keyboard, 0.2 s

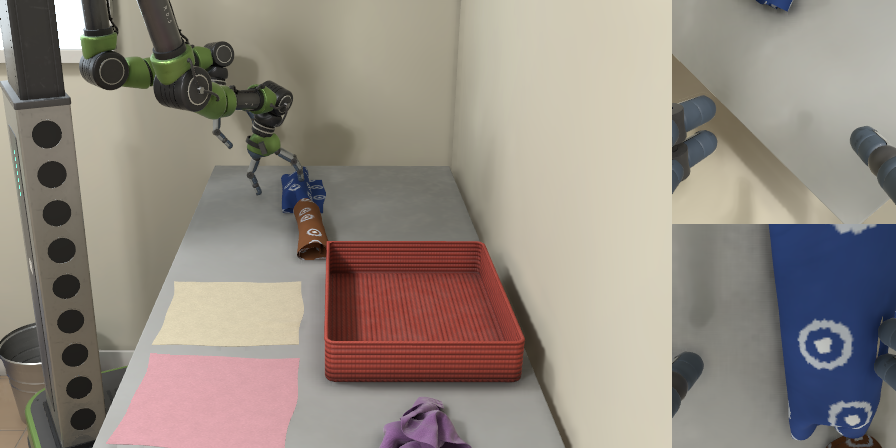R -155 741 2160, 32 95 2, 95 -32 5, 105, tips 0 -59 145, 12 63 145, -12 63 145. L -271 662 2370, 53 85 0, -75 47 -46, 82, tips 0 50 146, 12 -49 147, -12 -49 147. Base. Camera 1587, 0 37 93, 100 0 0

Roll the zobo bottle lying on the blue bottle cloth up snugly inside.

R> a10 r2 x14 middle 0 -1 1
